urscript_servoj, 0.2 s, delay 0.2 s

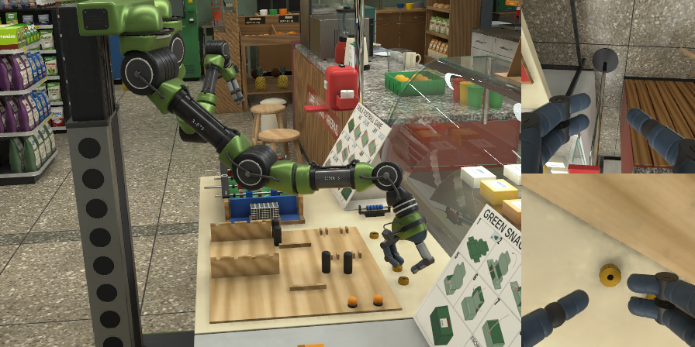R joints 24 43 53 -20 -65 -146, 691 -522 840, -3 5 -100, -57 82 6, 33, tips 0 -26 129, 12 25 131, -12 24 131. L joints 65 27 120 1 -103 -150, 347 667 1052, 35 -3 -94, 6 100 -1, 35, tips 0 27 145, 12 -26 147, -12 -26 146. Torso joints 572. Base. Camera 251 -1919 1559, 6 95 -31, 100 -8 -4
servoj([0.4185, 0.7567, 0.9286, -0.3416, -1.1415, -2.5412]) # right
rq_move(188) # right
set_thumb([0.000, -0.026, 0.129]) # right
set_index([0.012, 0.025, 0.131]) # right
set_middle([-0.012, 0.024, 0.131]) # right
servoj([1.1260, 0.4714, 2.0928, 0.0087, -1.8003, -2.6204]) # left
rq_move(183) # left
set_thumb([0.000, 0.027, 0.145]) # left
set_index([0.012, -0.026, 0.147]) # left
set_middle([-0.012, -0.026, 0.146]) # left
set_torso([0.572])
set_base([0.000, 0.000, 0.0000])

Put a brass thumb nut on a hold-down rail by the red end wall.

servoj([0.4179, 0.7562, 0.9298, -0.3414, -1.1425, -2.5414]) # right
set_middle([-0.012, 0.025, 0.131]) # right
servoj([1.1245, 0.4720, 2.0919, 0.0081, -1.8009, -2.6193]) # left
set_torso([0.568])
set_base([0.000, 0.000, 0.0001])
